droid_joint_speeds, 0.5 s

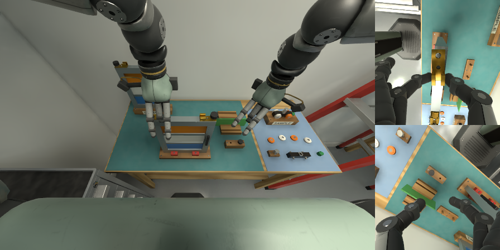R joints 145 45 -133 126 -70 30 31, 429 -256 275, -1 -1 -100, -65 76 0, 40, tips 0 -30 145, 23 102 129, 0 27 146, -23 102 129. L joints 142 24 -112 123 -64 41 9, 394 78 329, -2 0 -100, 100 0 -2, 16, tips 0 19 144, 23 -77 145, 0 -15 145, -23 -87 141. Torso joints 714. Base. Head 0 55. Camera 126 -1 647, 57 0 -82, 0 -100 0

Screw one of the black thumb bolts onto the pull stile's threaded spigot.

[-0.62, 0.24, 0.06, -0.03, 0.03, -0.62, -1.77, 0.68, 0.000, 0.000, 0.000, 0.000, 0.000, 0.000, 0.000, 0.000, 0.000, 0.000, 0.000, 0.000, 0.00, 0.00, 0.00, 0.00, 0.00, 0.00, 0.00, 0.99, 0.000, 0.000, 0.000, 0.000, 0.000, 0.000, 0.000, 0.000, 0.000, 0.000, 0.000, 0.000, 0.000, 0.000, 0.000, 0.000, 0.00, 0.00]
